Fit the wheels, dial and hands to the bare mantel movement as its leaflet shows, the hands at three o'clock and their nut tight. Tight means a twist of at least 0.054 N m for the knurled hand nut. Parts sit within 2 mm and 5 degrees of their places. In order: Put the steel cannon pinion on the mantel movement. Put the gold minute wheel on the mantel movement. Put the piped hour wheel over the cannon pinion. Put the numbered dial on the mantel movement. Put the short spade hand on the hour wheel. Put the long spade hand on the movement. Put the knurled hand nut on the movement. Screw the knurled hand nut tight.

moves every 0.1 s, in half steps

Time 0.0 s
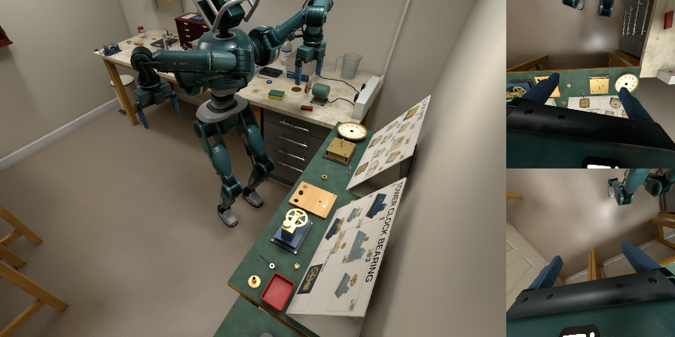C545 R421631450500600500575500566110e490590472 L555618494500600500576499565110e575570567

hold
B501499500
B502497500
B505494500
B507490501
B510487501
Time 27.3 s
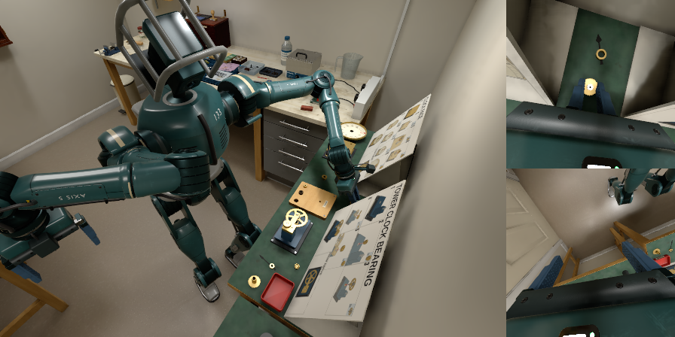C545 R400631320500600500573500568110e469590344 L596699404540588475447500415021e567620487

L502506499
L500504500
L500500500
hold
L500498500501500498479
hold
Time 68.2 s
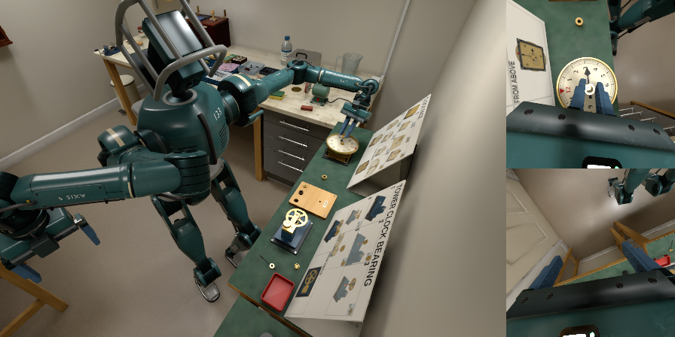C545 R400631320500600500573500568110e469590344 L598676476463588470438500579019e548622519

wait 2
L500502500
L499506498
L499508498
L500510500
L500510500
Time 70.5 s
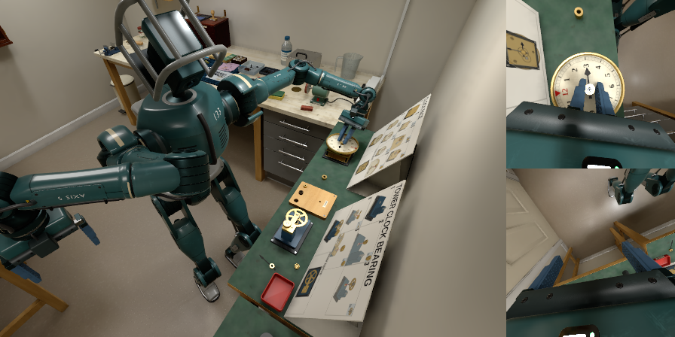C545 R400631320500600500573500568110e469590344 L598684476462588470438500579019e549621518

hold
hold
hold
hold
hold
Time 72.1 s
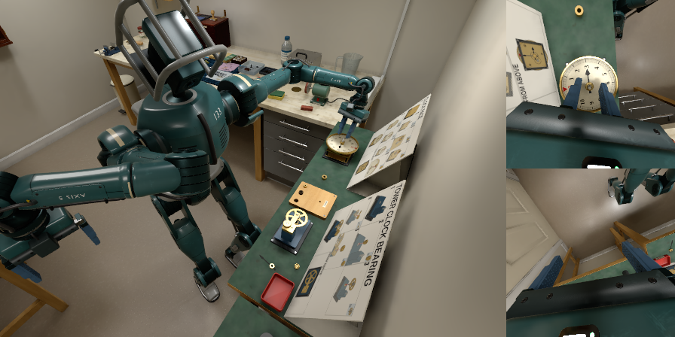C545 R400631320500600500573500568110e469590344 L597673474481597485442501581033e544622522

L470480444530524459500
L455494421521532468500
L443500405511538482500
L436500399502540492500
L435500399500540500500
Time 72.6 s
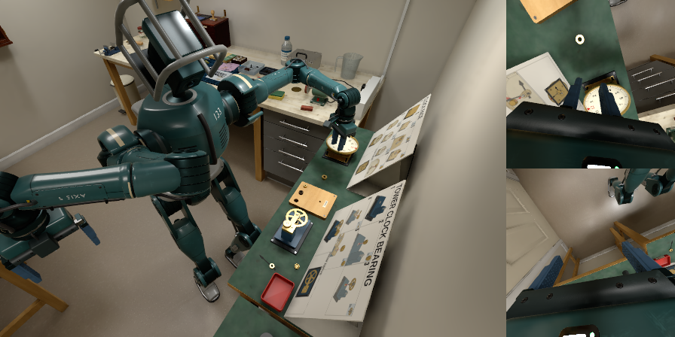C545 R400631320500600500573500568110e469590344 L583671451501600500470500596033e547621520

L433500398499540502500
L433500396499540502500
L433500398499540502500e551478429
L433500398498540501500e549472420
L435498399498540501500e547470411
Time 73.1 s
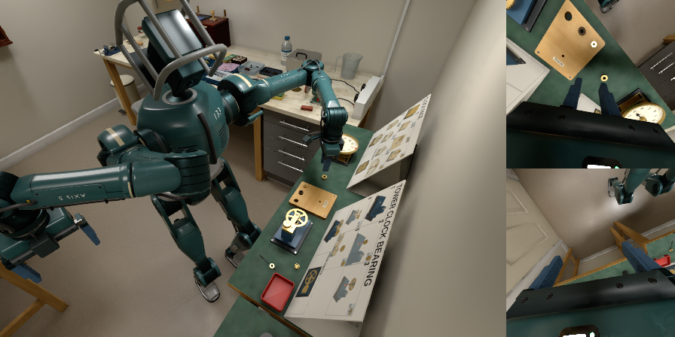C545 R400631320500600500573500568110e469590344 L564671424500600500508500600033e561615502

L435500399500540500500
L435500397500538500500
L435500399499538502500
L435500399498540501500
L435500399498540501500e508484380
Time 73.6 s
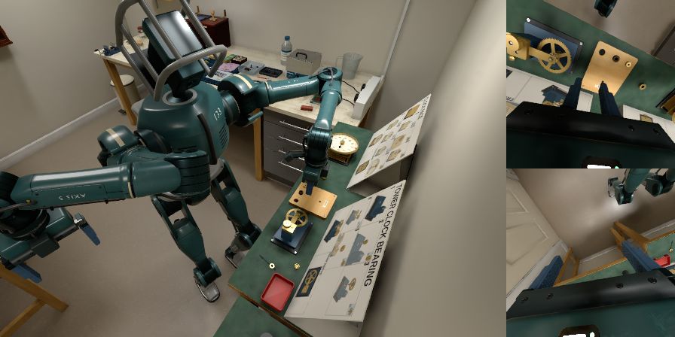C545 R400631320500600500573500568110e469590344 L546671397500600500544500590033e570609471

L435498399500540500500e499484377
L435498399500538500500e488488378
L435500399498538499500e477498380
L435500399498540499500e469502386
L435500399498540501500e459500391
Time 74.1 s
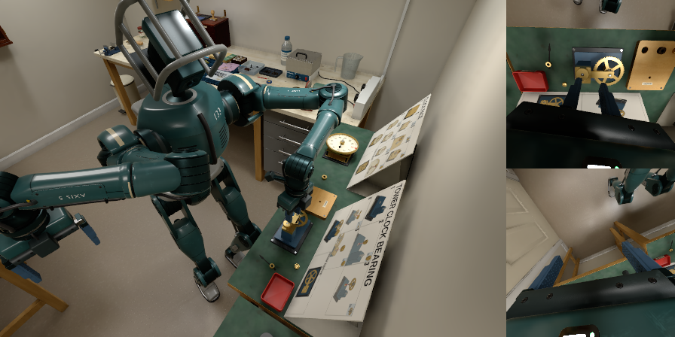C545 R400631320500600500573500568110e469590344 L528671369500600501574499568033e566607437

L436502399498538501500
L439508404500538500500
L448524417500532500500
L460542435498526499500
L476560458498516499500
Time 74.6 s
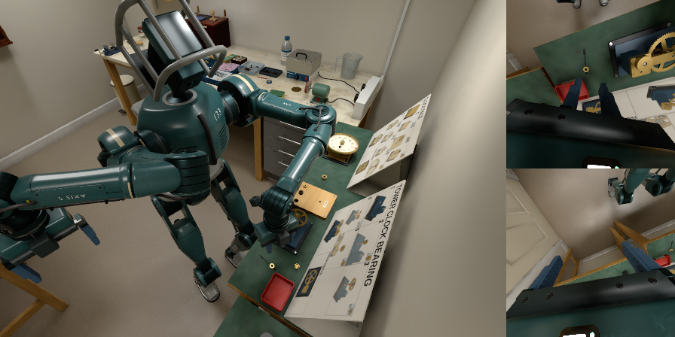C545 R400631320500600500573500568110e469590344 L513678347500600501590500543033e552611413

L489572478498508499500
L498572493
L502562499
L502540501
L502522501
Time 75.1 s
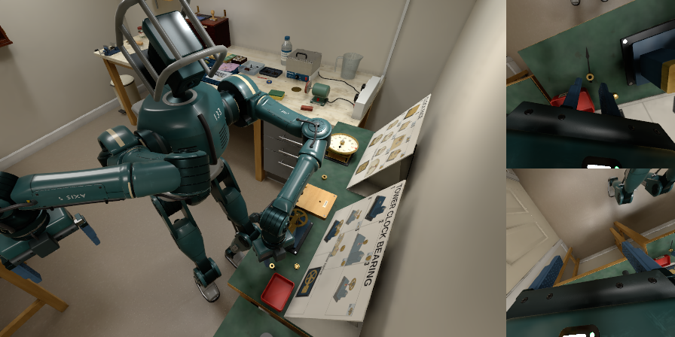C545 R400631320500600500573500568110e469590344 L512693346500600500591500541033e549621409

hold
L502502501
hold
L500500500
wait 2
L500502500
L500504500
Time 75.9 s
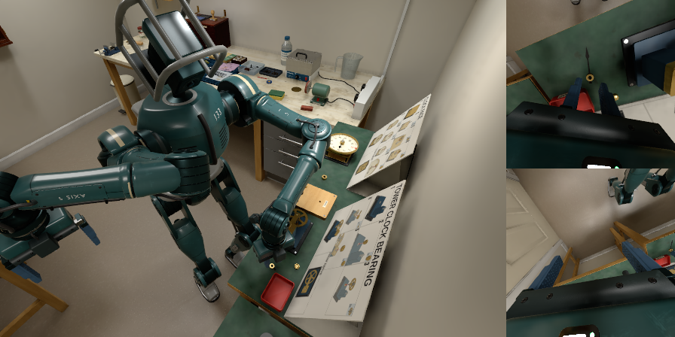C545 R400631320500600500573500568110e469590344 L512694346500600500591500541033e549621409

L498510501
L498516501
L498524501
L498526499
L498524499
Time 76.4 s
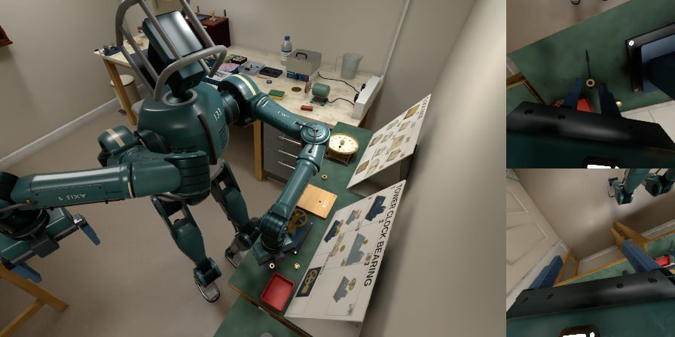C545 R400631320500600500573500568110e469590344 L512699346500600500591500541033e548624409

L500520500
L500512500
L500506500
hold
hold
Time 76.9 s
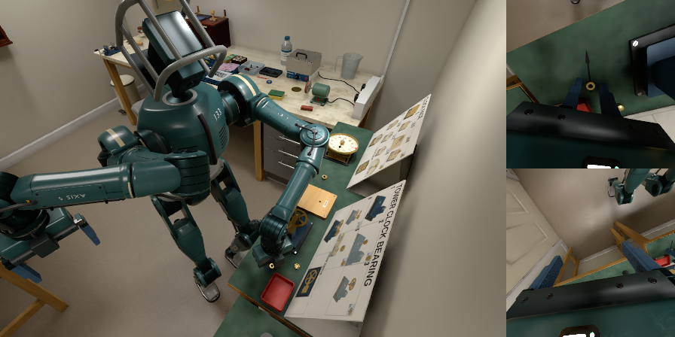C545 R400631320500600500573500568110e469590344 L512702346500600500591500541033e548626409

L500500500500500500468
hold
hold
hold
hold
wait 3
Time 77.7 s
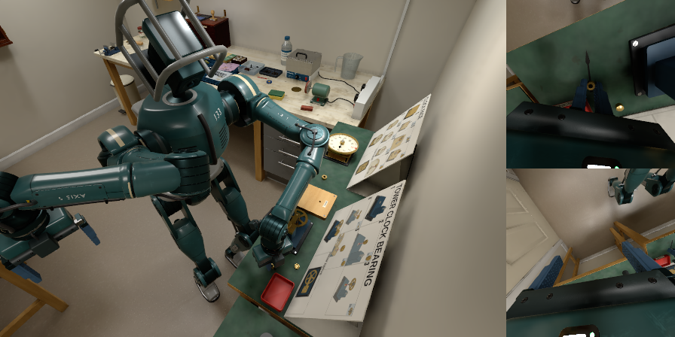C545 R400631320500600500573500568110e469590344 L512702346500600500591500541015e548626409

L500490500
L500478500
L500452500
L500428500
L503414503500498500500
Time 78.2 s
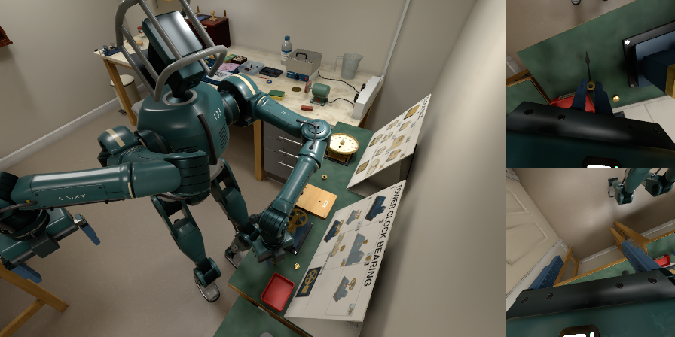C545 R400631320500600500573500568110e469590344 L512692346500600500591500541015e549620410

L508410510500492500500
L519414530500478500500e524448532
L532424550502464501500e536446551
L547448571502448501500
L559474589500436500500
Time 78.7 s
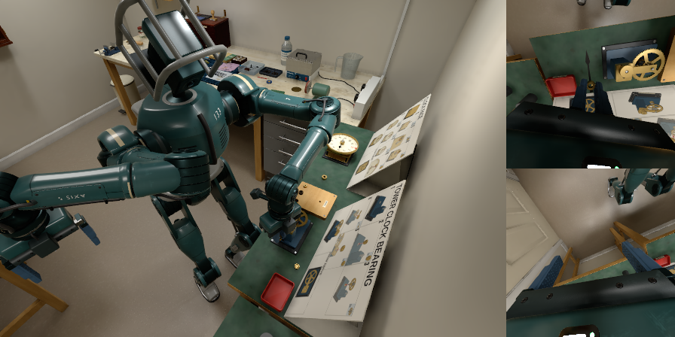C545 R400631320500600500573500568110e469590344 L519671356500600500577500564015e557607421

L565492597500430500500
L564500599501428502500
L564502599501428502500
L564502599502428501500
L564502599502428501500e518498615
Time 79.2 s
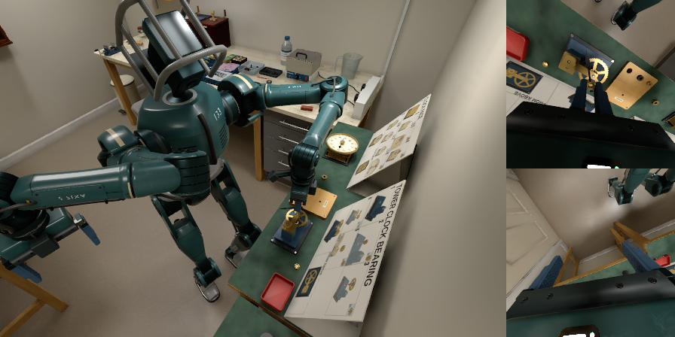C545 R400631320500600500573500568110e469590344 L536670382500600499521501598015e569606451

L566502599502426501500
L564502599502428501500
L564502599502428499500
L564502599501428498500
L564500599500430500500
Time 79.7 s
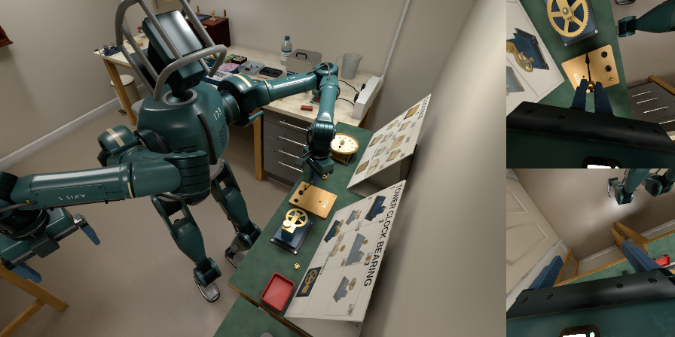C545 R400631320500600500573500568110e469590344 L554670409500600499454501589015e568610483

L564500599502430501500
L564500599502428501500
L565502597502428499500
L566504599502430499500
L564506599500430500500
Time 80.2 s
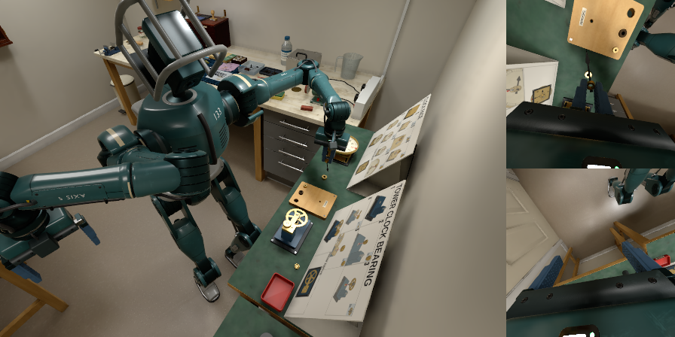C545 R400631320500600500573500568110e469590344 L572671435500600500409500541015e556617509

L564508599500428500500
L564510599502428499500e454522547
L564510599502430499500e458522538
L565510597500430500500e464518532
L561512594500432500500e473514522
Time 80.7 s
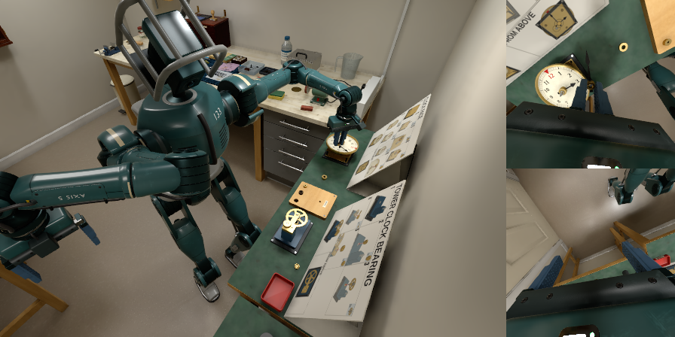C545 R400631320500600500573500568110e469590344 L589673462500600500403500475015e544623522

L552512583502440499500e482512514
L544510566502452499500
L528510541501470498500
L515510521500486500500
L504508507
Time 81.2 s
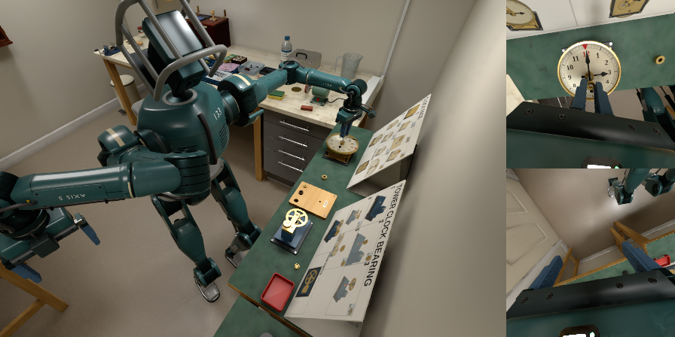C545 R400631320500600500573500568110e469590344 L599676477500600500420500441015e541625525

L502506501
L501504498501500498500
hold
hold
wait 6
L500502500
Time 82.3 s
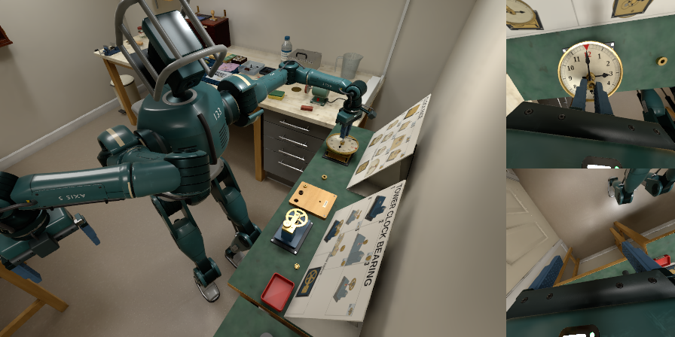C545 R400631320500600500573500568110e469590344 L599677477500600500420500440015e540625525

L499506502500498500500
L501508502
L502510501500498500500
L500512500
L498512499
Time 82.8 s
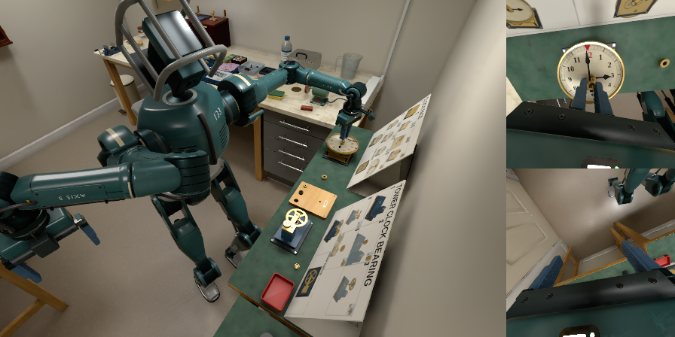C545 R400631320500600500573500568110e469590344 L600679477500600500421500439015e540624525

L500510500
L500508500
L500506500
L500506500
L500508500
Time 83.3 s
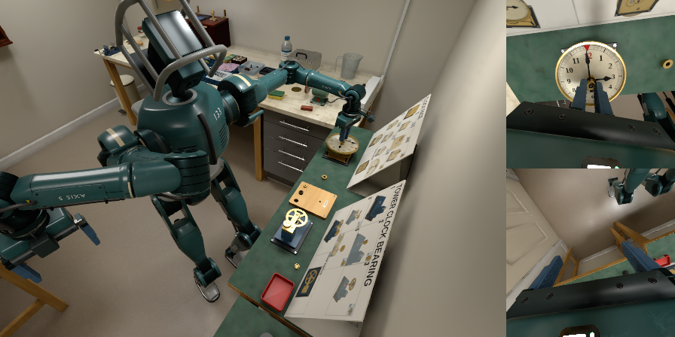C545 R400631320500600500573500568110e469590344 L600681477500600500421500439015e540624525

L500510500
L500510500
L500508500
hold
hold
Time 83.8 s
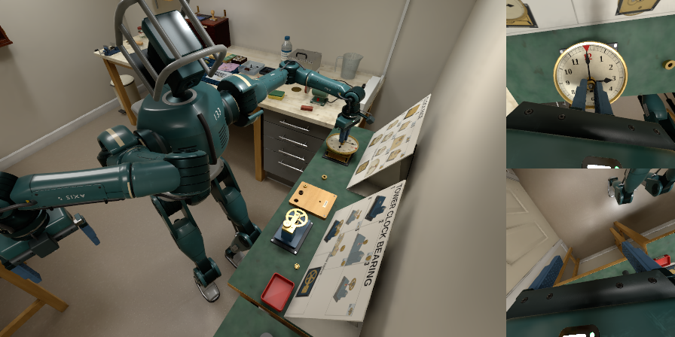C545 R400631320500600500573500568110e469590344 L599683477500600500421500439015e541624525

L500504500500500500510
hold
hold
hold
L500498500
L500490500
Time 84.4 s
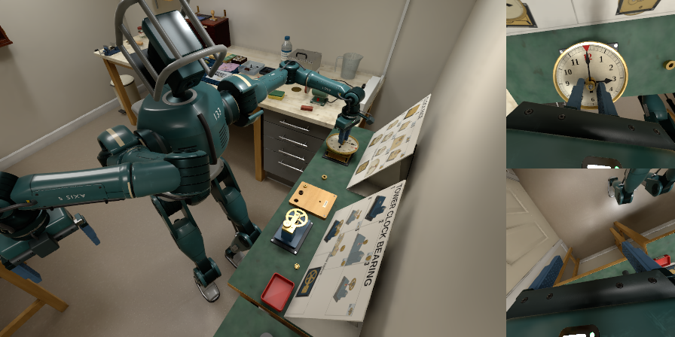C545 R400631320500600500573500568110e469590344 L599684477500600500421500439025e541624525

L500480500500500500506
L497460495
L494444486
L484452467499502502500
L474468443
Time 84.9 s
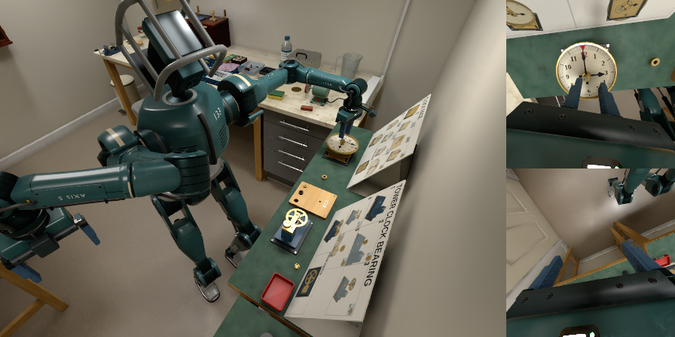C545 R400631320500600500573500568110e469590344 L598673474500600500420500440031e541624524

L462486419500504500500
L452496402500504500500
L446500394500504500500
L447500392500504500500
L447500392500504500500
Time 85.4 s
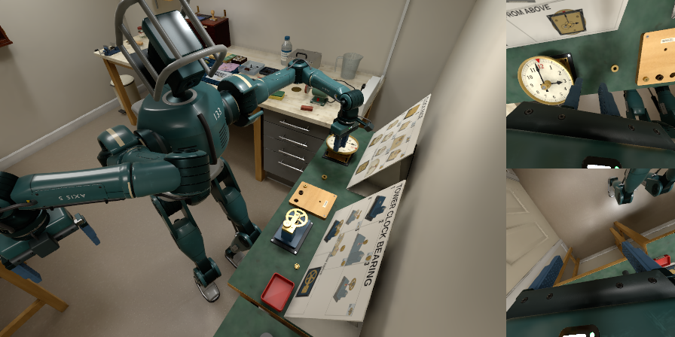C545 R400631320500600500573500568110e469590344 L585671448500600500418501443031e551619516

L447500392499506502500
L445500391e550472425
L447500392498504499500e547468420
L447498392498506499500e544468408
L447498392e539470397
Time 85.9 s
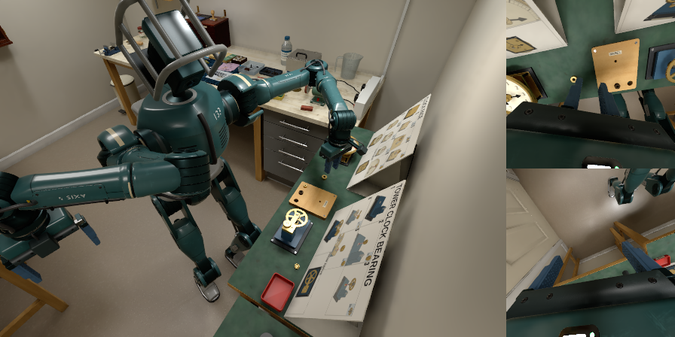C545 R400631320500600500573500568110e469590344 L570671419500600500416500446031e564612494

L447500392500504500500
L447500392498506499500
L445500391
L445500391498504501500
L447498392500506500500
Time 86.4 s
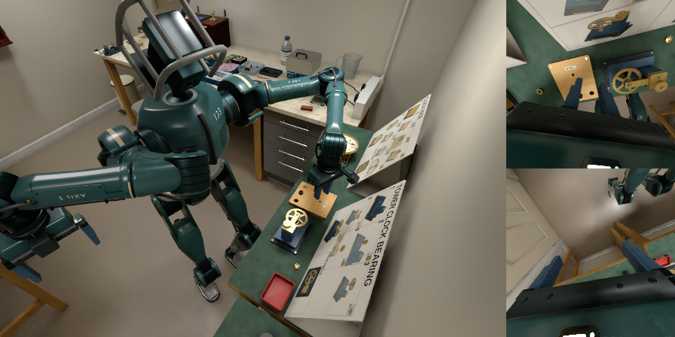C545 R400631320500600500573500568110e469590344 L555671390500600500414500450031e570607463

L449500392500506500500e486488384
L447502392498504499500e476492383
L447506392498504499500e469502388
L446524394498504499500e461512392
L451542399498504499500
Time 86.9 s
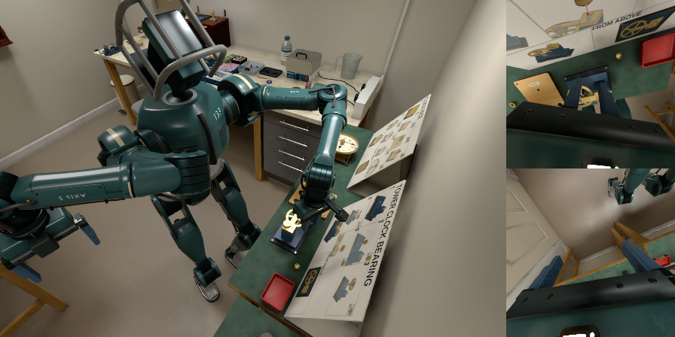C545 R400631320500600500573500568110e469590344 L540674360500600501411500454031e563607431

L459560414498504499500
L469572433498504499500
L482572460
L493560481
L500540494
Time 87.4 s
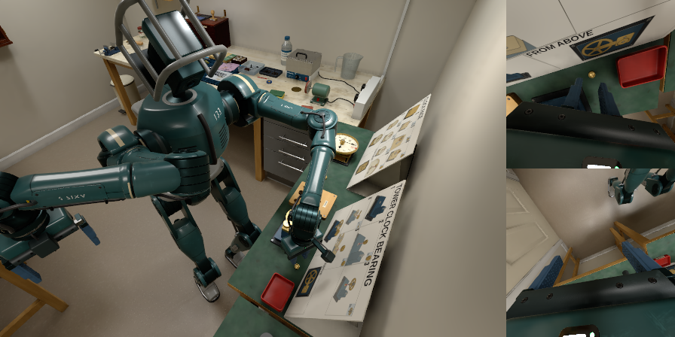C545 R400631320500600500573500568110e469590344 L531691345500600500410500456031e554617415

L502522499500500500500
hold
hold
hold
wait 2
L500502500
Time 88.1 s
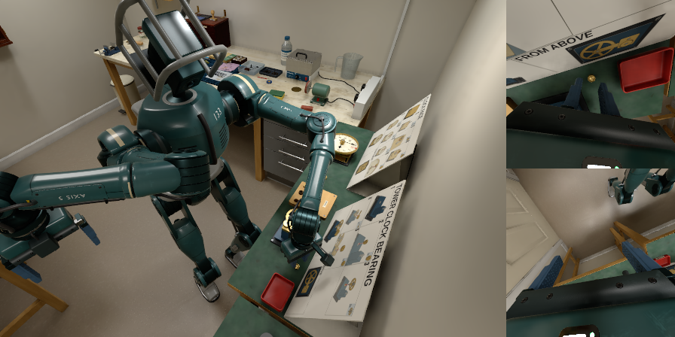C545 R400631320500600500573500568110e469590344 L532693345500600500410500456031e553619414

L500504500
L500512500
L498518499
L498524501
L498526501
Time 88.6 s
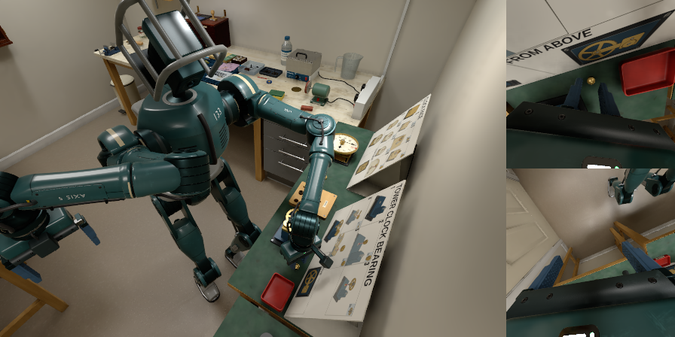C545 R400631320500600500573500568110e469590344 L531697345500600500410500456031e553621414

L500526500
L500522500
L500514500
L500506500
hold
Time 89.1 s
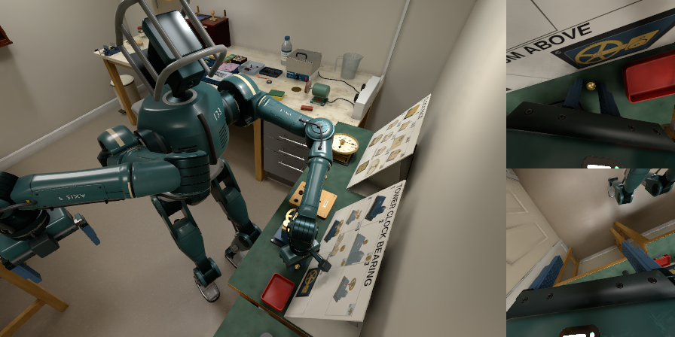C545 R400631320500600500573500568110e469590344 L531702345500600500410500456031e552623413

L500502500500500500469
hold
hold
hold
hold
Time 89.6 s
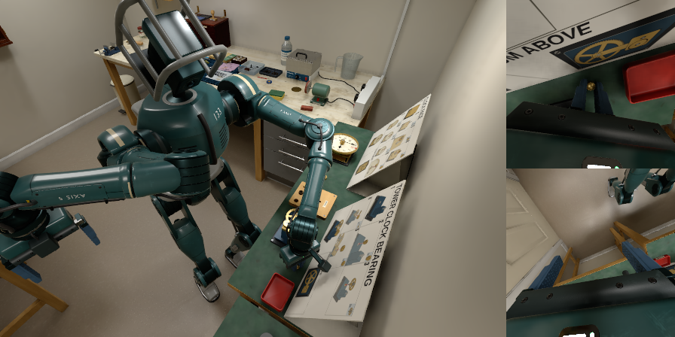C545 R400631320500600500573500568110e469590344 L531702345500600500410500456015e552624413

hold
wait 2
L500490500
L501478502
L507452512500494500500
L512430524500488500500
